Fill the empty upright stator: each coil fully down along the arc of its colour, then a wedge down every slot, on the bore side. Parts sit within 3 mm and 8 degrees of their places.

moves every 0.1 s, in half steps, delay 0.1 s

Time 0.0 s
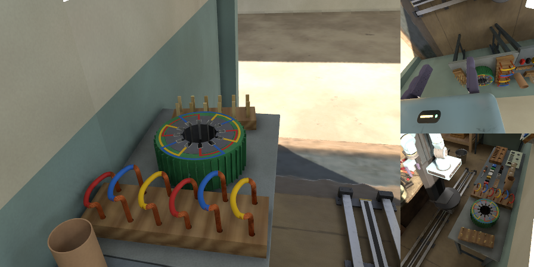C533 R618549406500600499477499403072e619477327

hold
B500495500
B500483500
B500468500
B500456500
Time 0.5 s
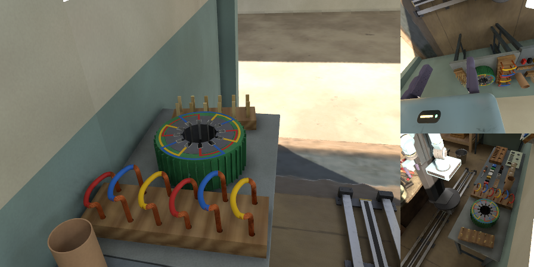C533 R619549411500600500477500403072e619477330

B500450500
B500451500
B500459500
B500473501
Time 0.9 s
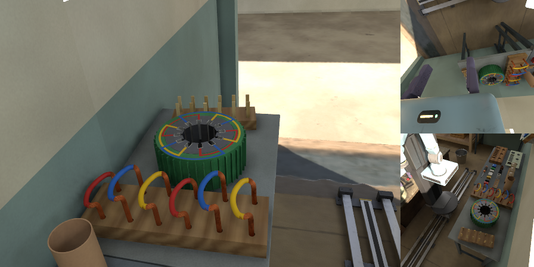C533 R624549431500600499477499403072e624477349

B500489501
hold
hold
hold
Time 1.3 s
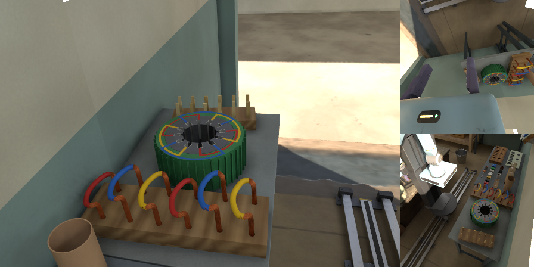C533 R625549436500600499477499403072e626477357

hold
hold
R487504493500496500460
R470512488500490500460
R441520477500482500460
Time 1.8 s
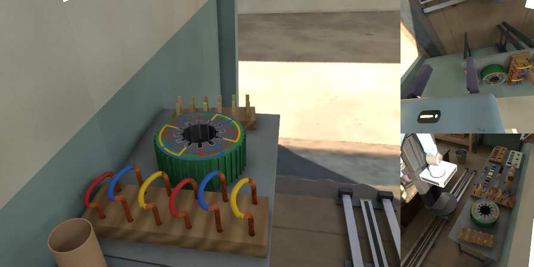C533 R624549435500600499479499402069e625477356

R417528466500474500468
R402534459500470500500
R394538456500466500500
R389540455500466500500
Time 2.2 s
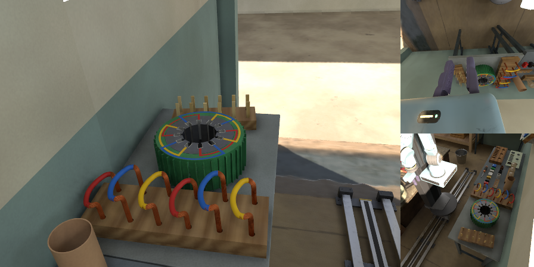C533 R607555428500600499496499400025e623477353

R389540453500466500500
R390540455500466500500
R390540455500464500500
R390540455500466502500
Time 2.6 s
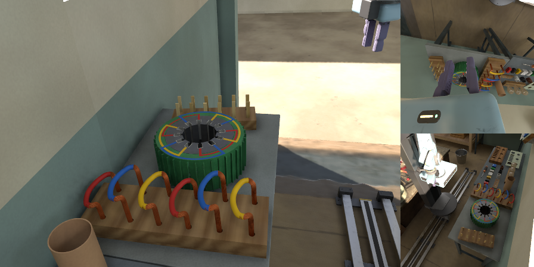C533 R583564418501600500523499403025e618477353

R389540455500466502500
R388538456500466500500
R389538455500466500500
R390540455502466502500
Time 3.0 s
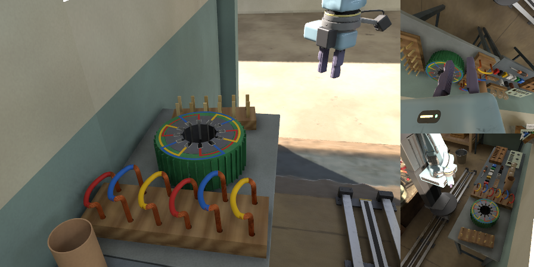C533 R559573408501600499547499412025e609479360

R390540455502464502500
R388538456500466500500e437532543
R390538457500466500500
R388540456500466502500
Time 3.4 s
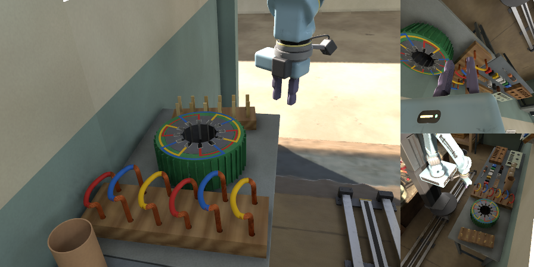C533 R534581398501600500569499427025e596485368

R389540455500466502500
R390538457500466500500
R388538456500464500500
R390538457500466502500
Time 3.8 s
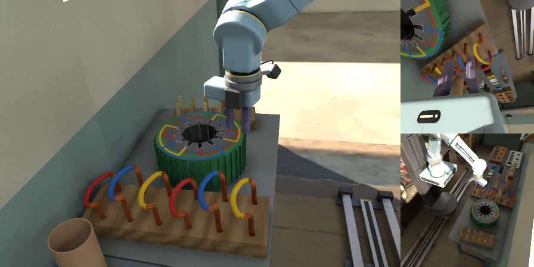C533 R510590388501600500585499448025e578496374

R392538459500466502500
R399538463500470502500
R415536468500474500500
R443532479502482500500
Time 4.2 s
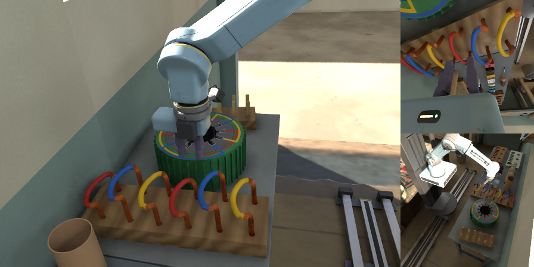C533 R487599378500600500596499471025e560510374

R466528487502490502500
R485520495500496502500
R496512499
hold
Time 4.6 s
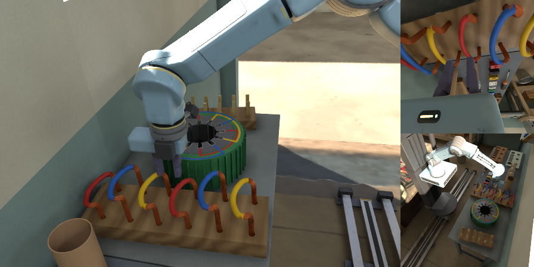C533 R478605375500600500598500480025e552518373

R502500502500500500500
hold
R500500500
hold
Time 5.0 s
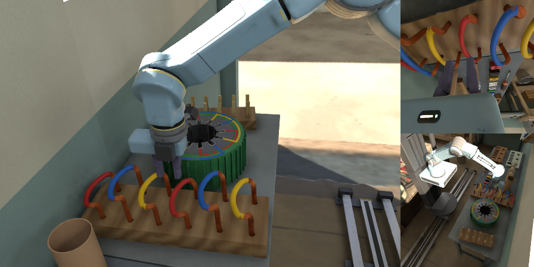C533 R478606375500600500598500480025e552518373

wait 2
R500508500
R498518500
R498534500
R498542500
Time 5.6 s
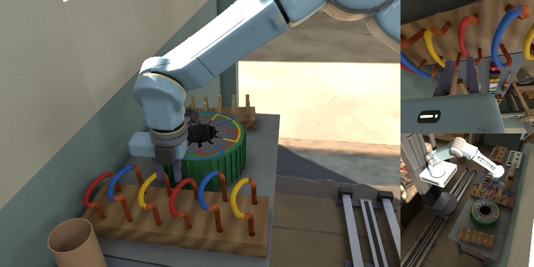C533 R478608375500600500598500480025e551519373

R498546500
R498542500
R498536500
R498526502
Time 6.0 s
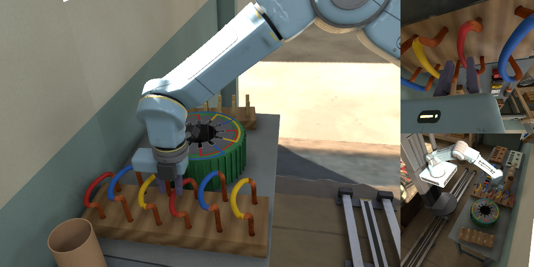C533 R477618375500600500598500480025e548524374

R498516502
R496508501
hold
hold
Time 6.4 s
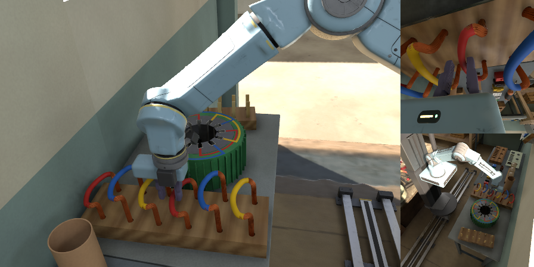C533 R477621375500600500598500480025e547526375

R500500502500500500475
hold
hold
hold
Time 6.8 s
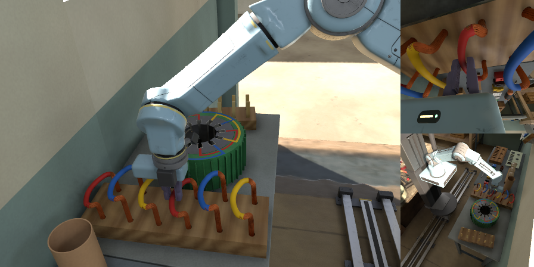C533 R477621375500600500598500480011e547527375

hold
R500500500
hold
hold
R511500498
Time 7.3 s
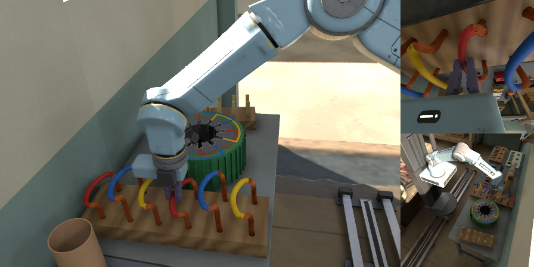C533 R477621375500600500598500480010e547527375

R521500496
R532502494
R534506492
R530498493
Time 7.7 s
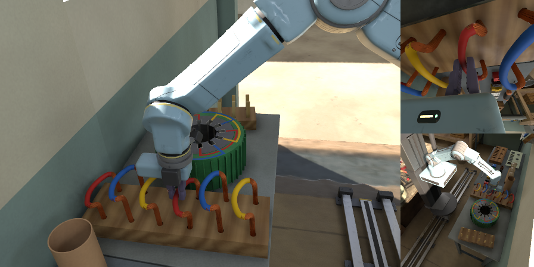C533 R479620374499600500598501481010e549523375

R519486495
R511460498
R504426499
R502408498
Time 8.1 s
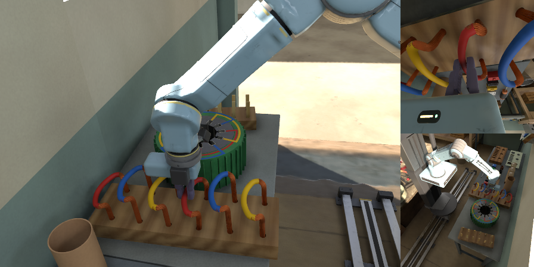C533 R483617374500600500598500480010e552519375

R500400498
R501404504500508498500
R502420513500520500500
R505454527500542500500
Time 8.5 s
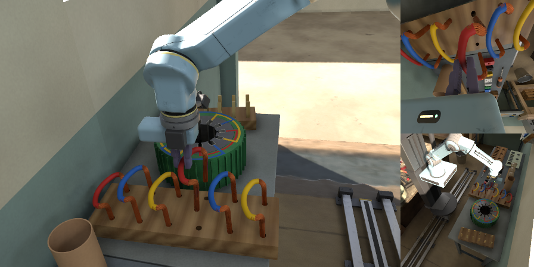C533 R484596374500600500598500478010e558510371

R512478543500562498500
R514494554498580498500
R517500558498588500500e510500514
R522500555498590500500
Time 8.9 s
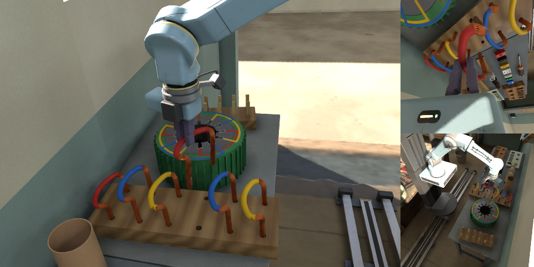C533 R486590383501600500578499438010e561507371

R526498554500590500500
R527500550500590498500
R528500546498592500500
R529500542498592500500
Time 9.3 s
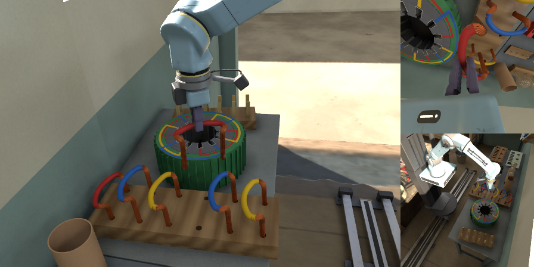C533 R491590394501600499521499402010e563506373

R529498538498592500500
R528500534498592500500
R525500529500590500500
R523498527500592500500
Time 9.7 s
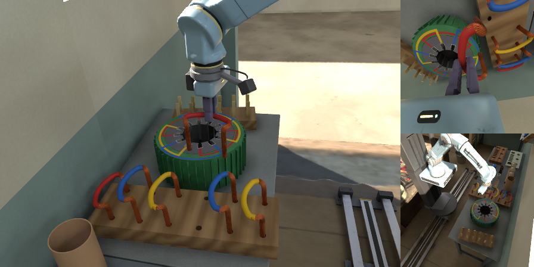C533 R497590403499600498453497412010e565504372

R522500523498592502500
R518500522498592502500
R515498519500592500500
R509500518500590500500
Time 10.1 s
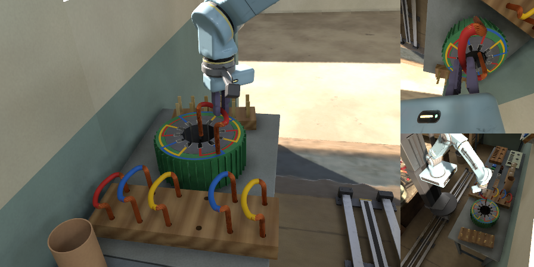C533 R502590408497600499407497463010e565502369

R507500518500592502500
R503500519500588502500
R499500516500582502500
R495504513500568502500
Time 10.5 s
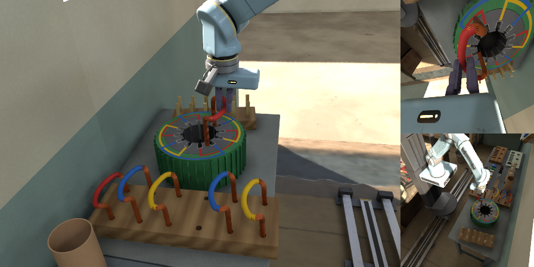C533 R503590412496600501405496530010e562503364

R496508511500552500500
R497512507500534500500
R499516504500518500500
R500514502
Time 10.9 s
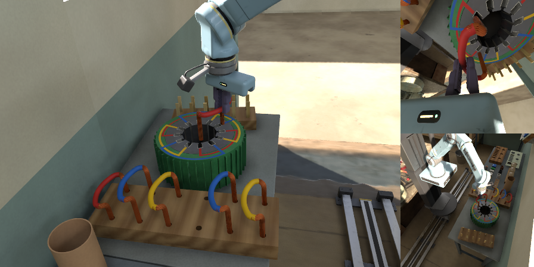C533 R502592415497600503425496566010e558505362

R500508502500502500500
R500502500
hold
hold
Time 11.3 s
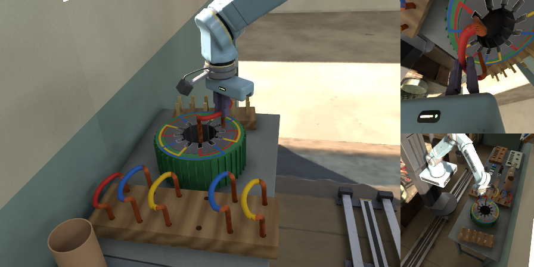C533 R503594415497600503427496568010e557507363

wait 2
R500502500
R498506500502500502500
R498508500
R498508498502500502500
R498510498
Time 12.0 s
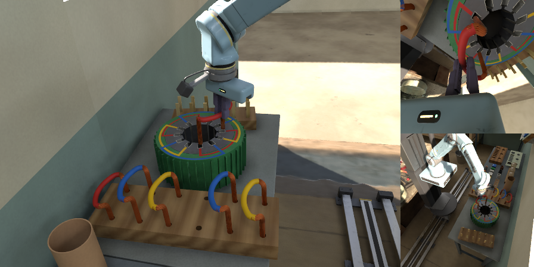C533 R502595415496600504427495568010e557507363

R500510500
R500510500
R500510500
R500508500
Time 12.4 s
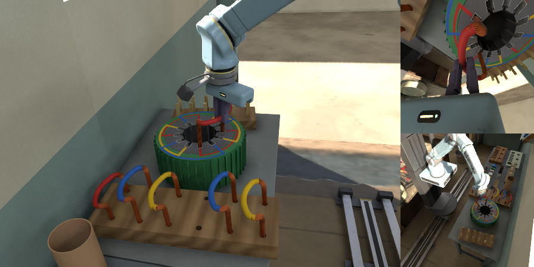C533 R502597415496600504427494568010e557507363

R500506500
hold
hold
R500500500
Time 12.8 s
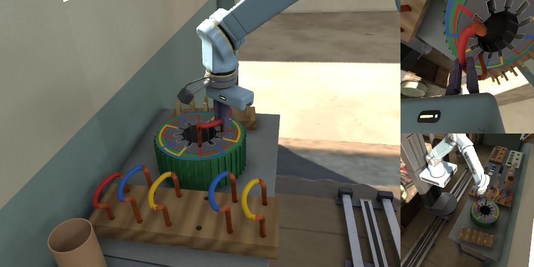C533 R502599415496600504427494568010e556508363

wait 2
R500506500e503500507
R500518500
R500532500
R500542500
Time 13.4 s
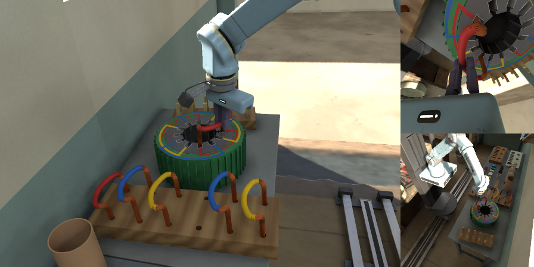C533 R502602415496600504427494568010e556508364

R500544500
R502540500
R500528500
R500518500
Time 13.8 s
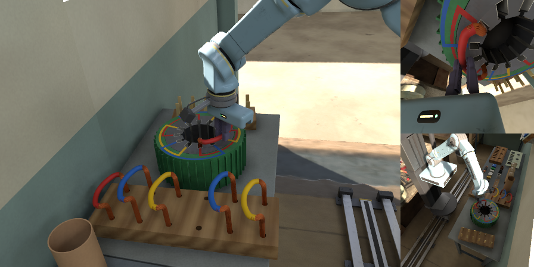C533 R502611415495600504427494568010e553512366

R500512500
R500506500
R500502500
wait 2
R500502500500500500510
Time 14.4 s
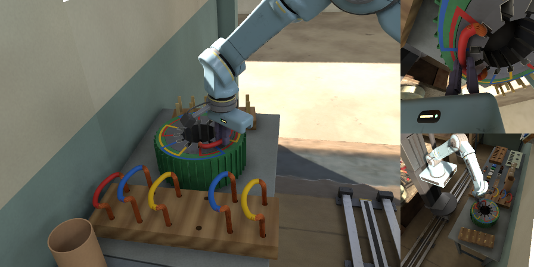C533 R502613415496600504427494568010e552514366

R500502500500500500507
hold
hold
hold
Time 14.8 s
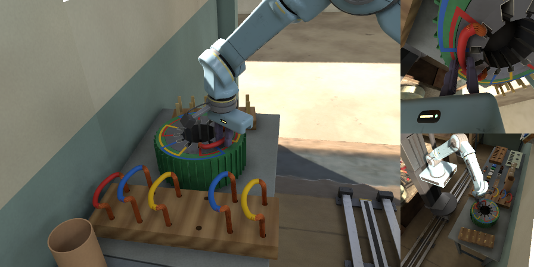C533 R502613415496600504427494568017e552514366

hold
R500484502
R498468502500500500508
R494462499500494500500
R489468494498482498500
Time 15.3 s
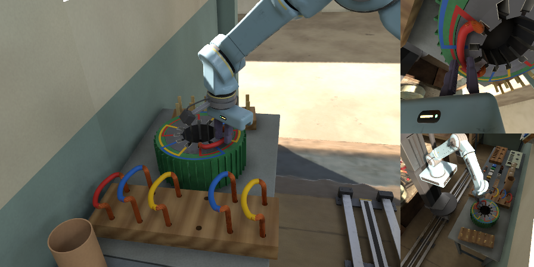C533 R502610415496600504427494568018e553513366

R476482485497460495500
R463492479495438493500
R452500473496422489500
R448502472496414487500
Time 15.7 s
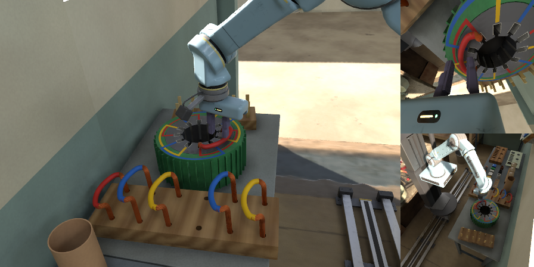C533 R497605412498600501410498544025e553513367

R445504469498410487500
R447504470501408486500
R447502468505408487500
R449502468506410489500
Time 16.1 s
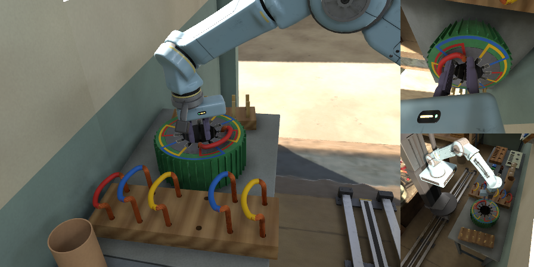C533 R485606405508600501403508479025e547522368

R451502468508410489500
R449504468510408490500
R451504470512410492500
R451502470513408494500
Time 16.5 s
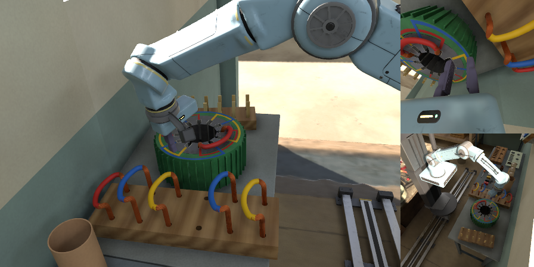C533 R474606398512598514439518423025e541529364

R452500473513408496500
R450502472514410499500
R452502475514410503500
R450502474513408505500
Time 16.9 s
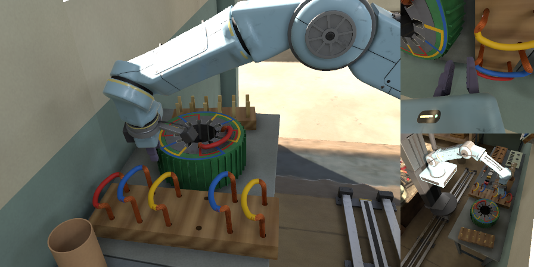C533 R464607392500596528503528404025e538530359

R452500477513410507500
R452502477511410508500
R452502477508412510500
R451502479508414512500
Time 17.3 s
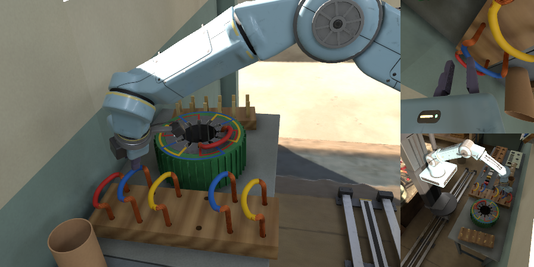C533 R453607386476593528561537430025e540528360

R456506484506426511500
R463512489502442509500
R471518494501462506500
R478522500499480504500
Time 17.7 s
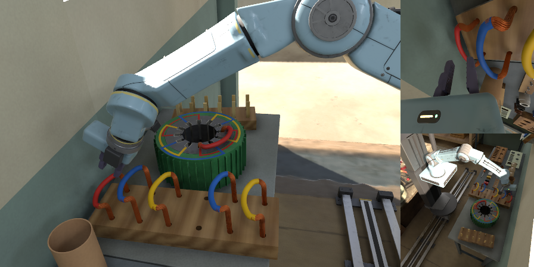C533 R443609382458590514586545475025e541532369

R488516500
R496508501
hold
R500502502
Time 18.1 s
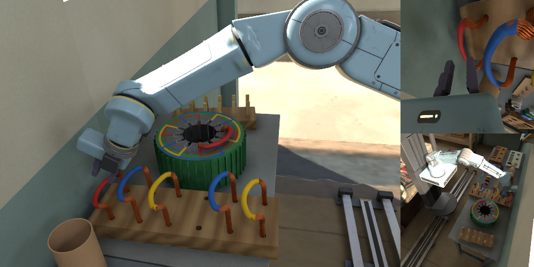C533 R440612382455589509587546482025e540537372

hold
hold
hold
R496506501
R489516504
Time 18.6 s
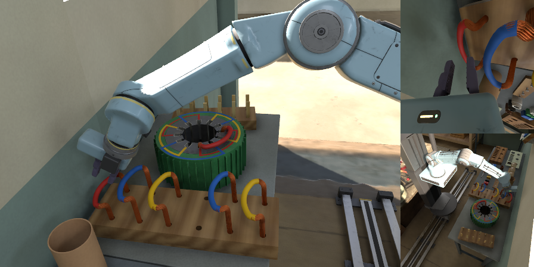C533 R440613382455589509587546482025e540537372

R483528505
R481534505500500498500
R481534505
R483528503
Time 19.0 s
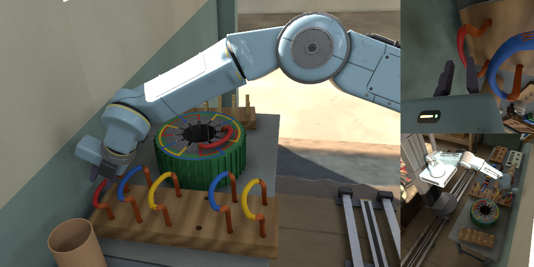C533 R437618383456589509587545482025e537544371

R487516504
R491506502
hold
hold
